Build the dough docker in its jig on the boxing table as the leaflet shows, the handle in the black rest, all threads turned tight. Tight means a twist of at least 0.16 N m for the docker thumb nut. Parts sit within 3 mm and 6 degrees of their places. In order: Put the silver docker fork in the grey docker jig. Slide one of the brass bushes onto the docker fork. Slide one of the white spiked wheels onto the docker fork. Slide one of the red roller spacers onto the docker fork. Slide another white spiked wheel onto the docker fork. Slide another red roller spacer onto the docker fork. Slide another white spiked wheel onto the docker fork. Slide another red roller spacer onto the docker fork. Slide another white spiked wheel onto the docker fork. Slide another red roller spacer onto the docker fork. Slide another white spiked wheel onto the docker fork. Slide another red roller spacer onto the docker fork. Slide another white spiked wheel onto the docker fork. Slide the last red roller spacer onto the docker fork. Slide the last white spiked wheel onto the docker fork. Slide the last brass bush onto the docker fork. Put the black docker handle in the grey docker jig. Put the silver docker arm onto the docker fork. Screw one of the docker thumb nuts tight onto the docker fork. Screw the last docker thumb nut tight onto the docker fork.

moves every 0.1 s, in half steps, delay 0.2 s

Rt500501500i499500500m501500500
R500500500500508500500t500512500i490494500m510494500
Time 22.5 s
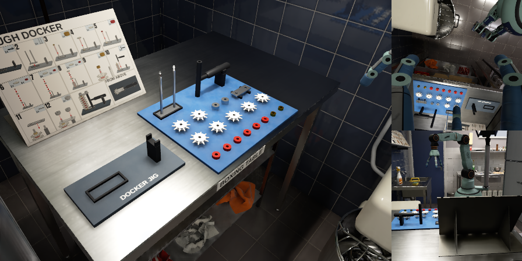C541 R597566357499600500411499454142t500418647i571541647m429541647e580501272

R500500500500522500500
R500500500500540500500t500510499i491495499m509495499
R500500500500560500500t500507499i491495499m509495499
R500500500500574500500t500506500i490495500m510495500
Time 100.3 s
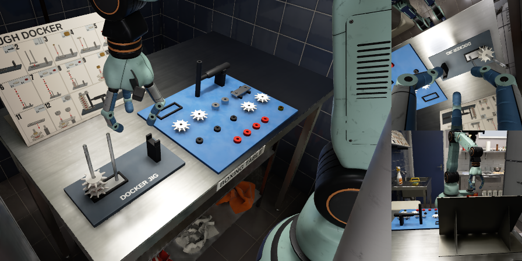C541 R472598375499600500401499514058t500463647i533519647m468519647e547501343

R610550566
R608554565
R608554565
R608554565
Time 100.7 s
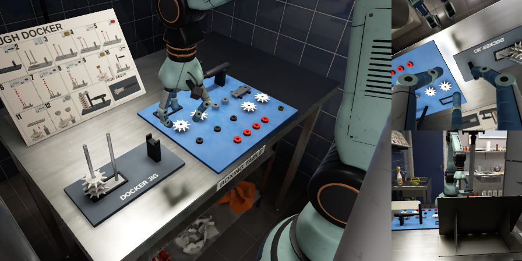C541 R497606389499600499401499514058t500463647i533519647m468519647e555500341

R608556565
R605560563
R597564560
R572562544
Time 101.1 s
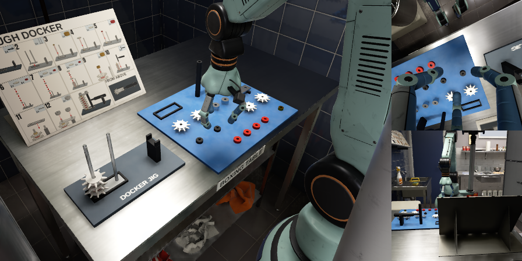C541 R520618403499600499401499514058t500463647i533519647m468519647e555500345

R538552522
R513538509
R503522502
R502510501
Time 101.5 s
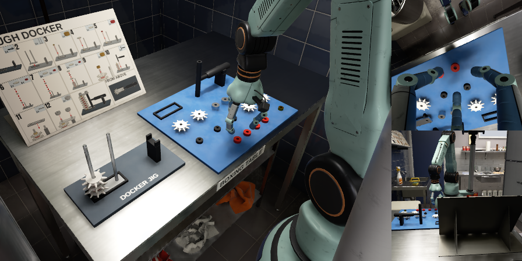C541 R535631413499600499401499514058t500463647i533519647m468519647e553503357

hold
hold
hold
R500512500t500512500i490494500m510494500
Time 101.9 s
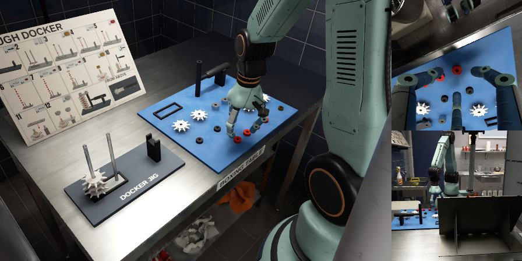C541 R536633413500600500401500514058t500463647i533519647m468519647e552504359

R500524500
R500534500t500506500i491495500m506496500
R501540498t500503500m504497500
R500536500t500504499i497498499m504498499
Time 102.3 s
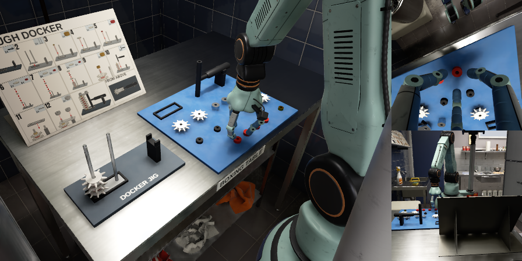C541 R536637413500600500401500514039t500474647i525514647m476514647e551505361

R498526499t500501500i499500500m501500500
R498514499m501500500
hold
hold
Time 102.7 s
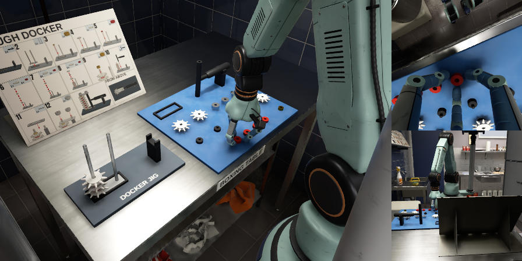C541 R536643413500600500401500514033t500476646i521512646m479512646e549508367

R500504500t500511500i491495500m509495500
R500502500m510494500
Rt500511500i490494500m510494500
Rt500504498i497498498m503498498
Rt500504496i495497496m505497496
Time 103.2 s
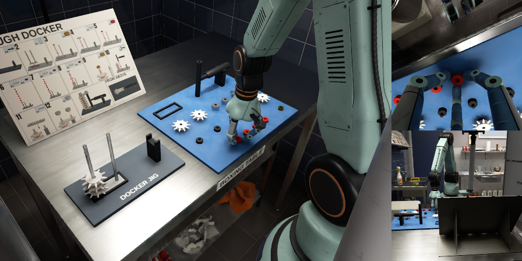C541 R536643413500600500401500514022t500481648i516510647m484509647e549508366

Ri496498496
Rt500505498m504498498
R498498499i496499498m504499498
R498484499
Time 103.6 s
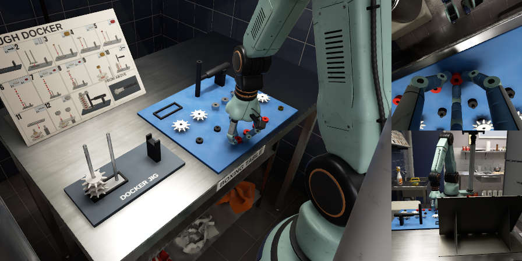C541 R536643413501600500401501514020t500481646i516509646m485508646e549508367

R497462498
R479434489i496497499m504497498
R456414476
R426418460
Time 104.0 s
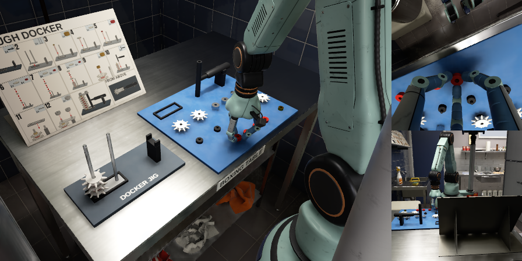C541 R535640413500600500401500514020t500482647i516510646m485509646e550506363

R401432446
R390440441
R390440441
R391440440
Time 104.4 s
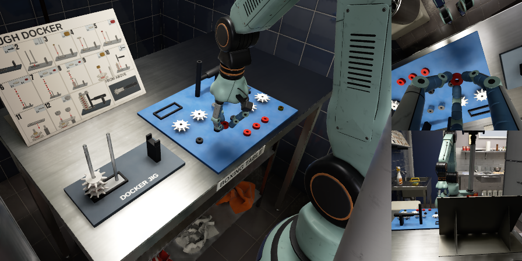C541 R520623405500600501401500514020t500482647i516509646m484509646e553501348

R389440440
R389442440
R387446439
R389456440
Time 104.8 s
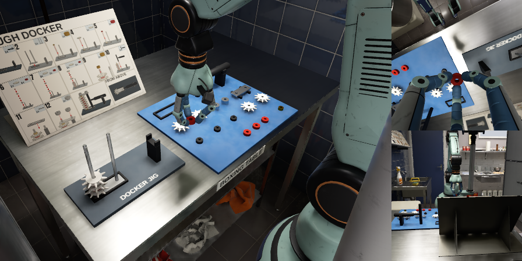C541 R497609392501600501401501514020t500482647i516509646m484509646e553500343

R392468443
R394478444
R394486444
R397494446t500503499i495498498m505498498
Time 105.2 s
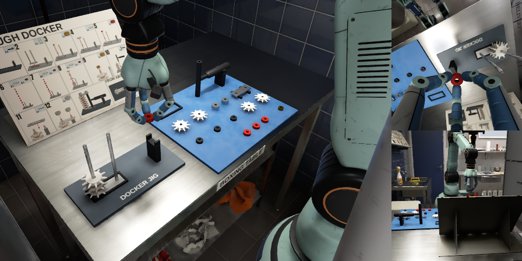C541 R473599379501600501401501514020t500482647i516509646m484509646e545502344

R402500449
R428502461
R452502474
R475500487
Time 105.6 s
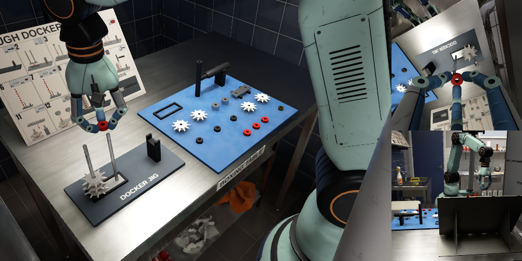C541 R451597367501600500401501514020t500482647i516510646m485509646e531507345

R487500494
hold
hold
hold
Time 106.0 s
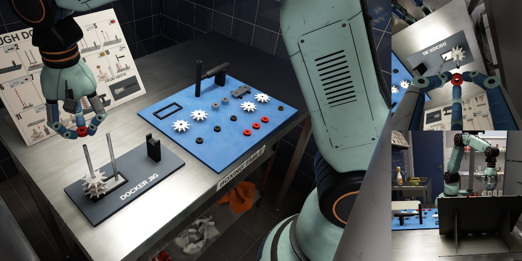C541 R445597363501600500401501514020t500482647i516510646m485509646e526510345

R503506492
R504512486
R505514484
R505514484
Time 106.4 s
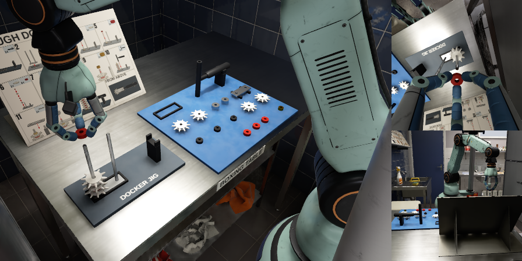C541 R445598362500600500401500514020t500482647i516510646m485509646e526509345

R504512491
R501512498
R499512502
R498516503
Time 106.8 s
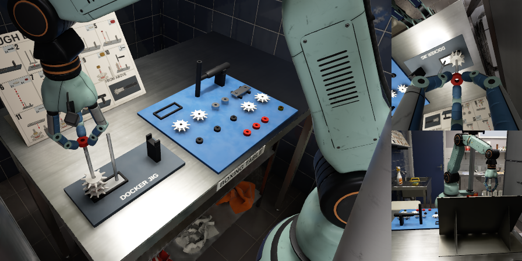C541 R446601359500600500401500514020t500482647i516510646m485509646e526509344

R499524502
R500536500
R500566500
R500590500
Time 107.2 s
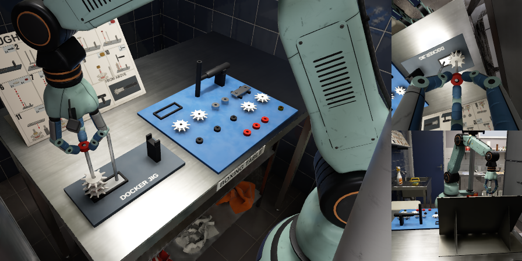C541 R445606360500600500401500514020t500482647i516510646m485509646e525510344

R500588500
R500568500
R500534500
hold
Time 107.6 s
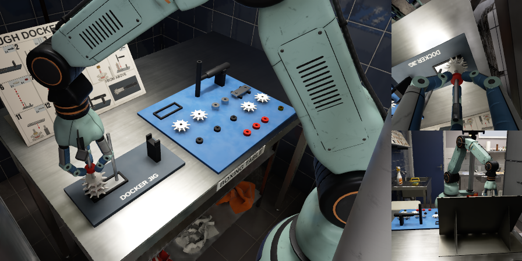C541 R445623360501600500401501514020t500482647i516510646m485509646e519514346

R500500500
hold
Rt500502499i496498498m504498499
R500498500t500501500i499499500m501499500
R500494500t500499500i501501500m499501500
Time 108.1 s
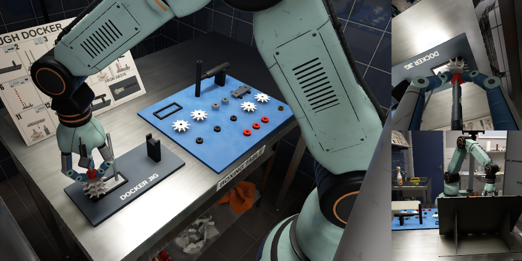C541 R445626360500600500401500514020t500482647i516510646m485509646e517515346

R500476500t500497500i503502500m497502500
R500452500t500495500i504503500m496503500
R501414498t500484500i514508500m486508500
R505386503t500485500
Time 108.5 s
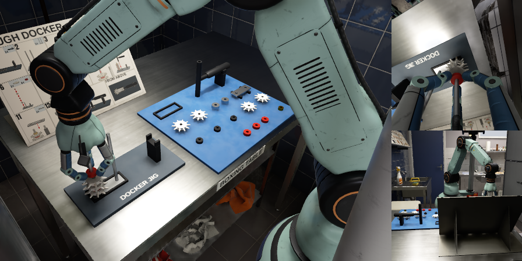C541 R445624360500600500401500514023t500480647i517511646m483510646e518514346

R525392521
R550414544
R577454569
R596486583i501500500
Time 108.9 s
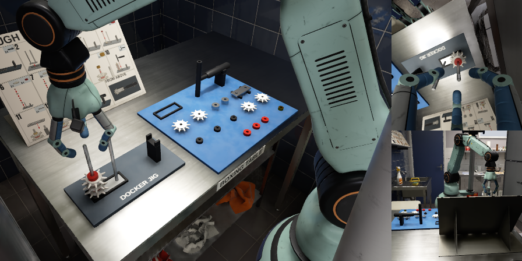C541 R447603361500600500401500514053t500465647i530518646m471518646e527509344

R604506590
R603514592
R604522593
R604528590
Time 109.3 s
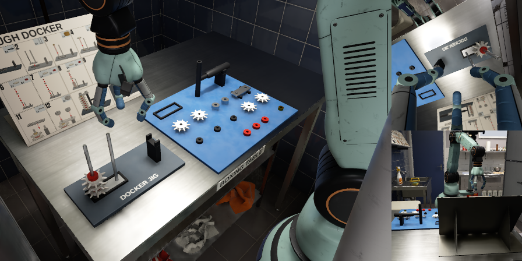C541 R466597378499600500401499514056t500464647i531518646m469518646e541503345

R602534589
R601536591
R603538592
R602538589
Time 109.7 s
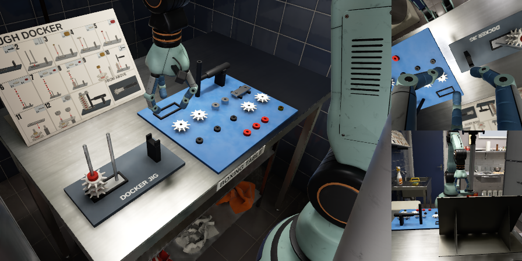C541 R489603398499600499401499514056t500464647i531518646m469518646e548502347

R600538588
R601538591
R601538591
R603538592
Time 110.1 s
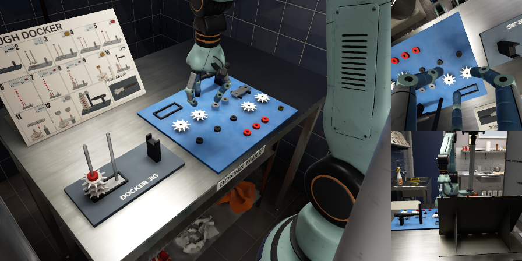C541 R511610418499600499401499514056t500464647i531518646m469518646e550503354

R602538589
R600538588
R597546586
R586552577
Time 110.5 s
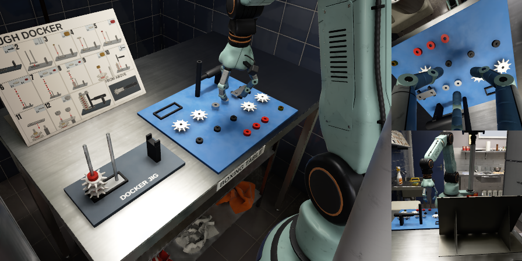C541 R532618437499600499401499514056t500464647i531518646m469518646e551507367

R557550551
R524542522
R506530506
R502516501
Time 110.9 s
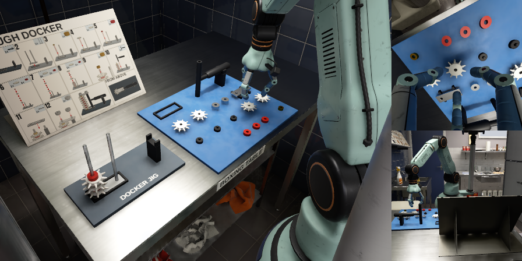C541 R550628453499600499401499514056t500464647i531518646m469518646e555515382

R501506503
hold
hold
hold
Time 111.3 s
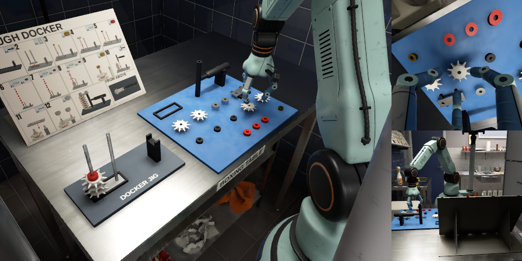C541 R551632454500600500401500514056t500464647i531518646m469518646e555517384

R499512497
R499526497
R500536500
R500540500
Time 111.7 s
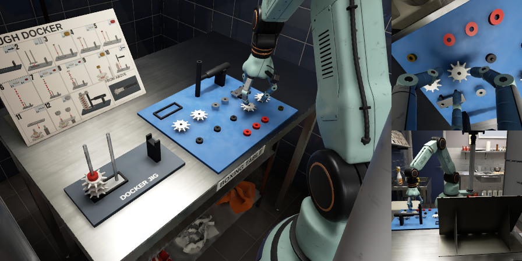C541 R551634453500600500401500514056t500464647i531518646m469518646e555517385

R500536500
R501528498
R500514500500500500500
hold
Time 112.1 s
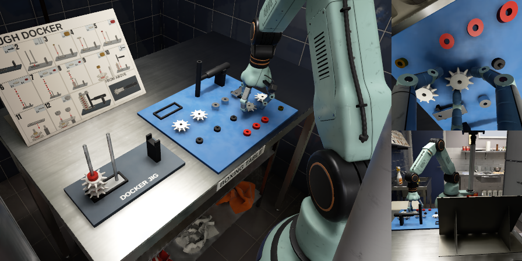C541 R551642453500600500401500514056t500464647i531518646m469518646e555520388

hold
Rt500507500i495497500m505497500
Rt500513500i490494500m510494500
Rt500513500i490494500m510494500
Rt500511500i490494500m510494500
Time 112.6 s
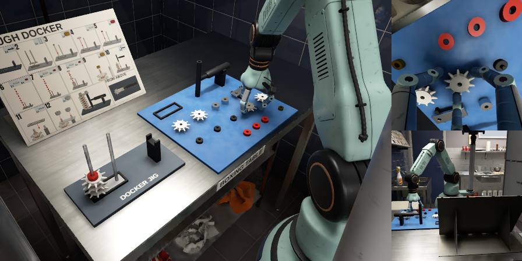C541 R551643453500600500401500514053t500465647i530518646m470518646e555521389

Ri499500500m500501500
Rt500502499i496499498m504499498
R500498500t500503498i493497497m507497497
R500482500t500502498
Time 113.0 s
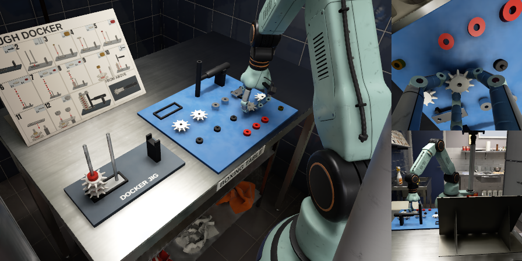C541 R551643453500600500401500514033t500480647i524513648m476513648e555521389

R498462496t500504498i492496497m508496497
R479436482
R456422462t500503499i492497498
R429430440
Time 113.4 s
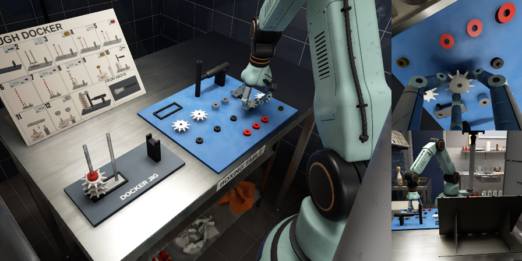C541 R550639453500600500401500514032t500481646i523512647m477512647e555519387

R408450425
R396458417
R395460416
R396460414
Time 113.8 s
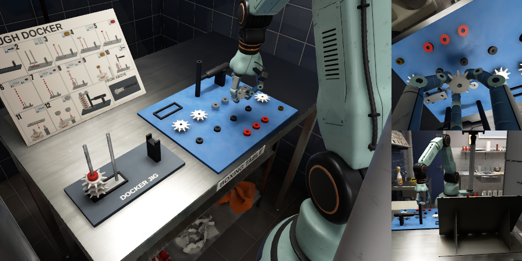C541 R536625441500600501401500514031t500481646i523512647m477512646e551510372

R398460415
R398460418
R398460418
R395458416
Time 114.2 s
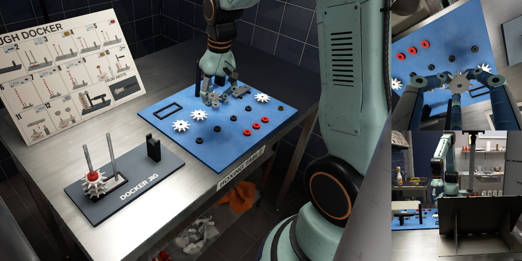C541 R514616423501600501401501514031t500481646i523512647m477512646e548505358

R395460416
R396462417
R396464417
R398470418499500502500
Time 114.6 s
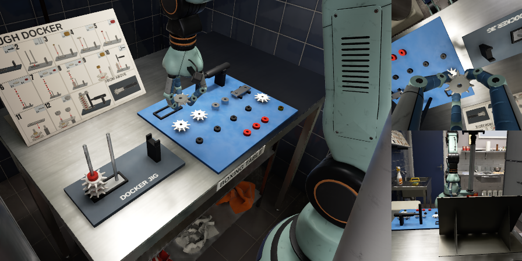C541 R492607404501600501401501514031t500481646i523512647m477512646e546503350

R400478419
R402484423
R405490425
R409496427
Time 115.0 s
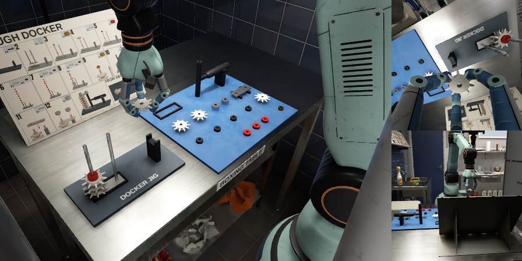C541 R470600386501600501401501514031t500481646i523512647m477512646e541504348

R414500431
R435502449
R458502466
R476502482
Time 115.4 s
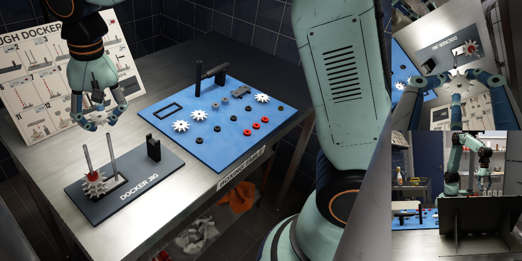C541 R451598371501600501401501514031t500481646i523512647m477512646e530508346

R488500492
R495500497
hold
hold
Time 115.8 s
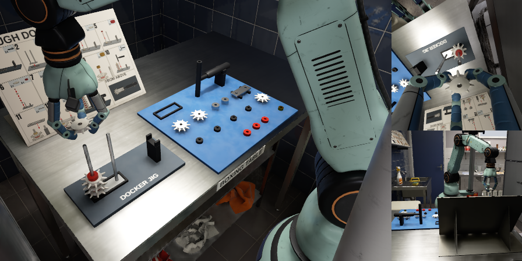C541 R444598366501600500401501514031t500481646i523512647m477512646e525510346

hold
R505508489
R511518476
R512522470i492497497m508498498
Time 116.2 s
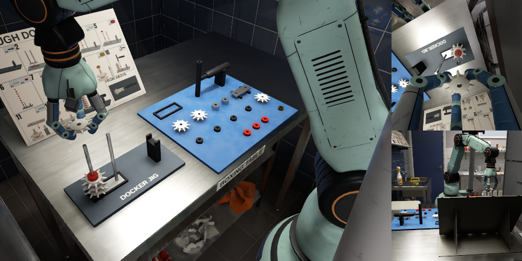C541 R444599365500600500401500514031t500481646i523512647m477512646e525510346

R509520475
R505518484
R503514495
R501512503
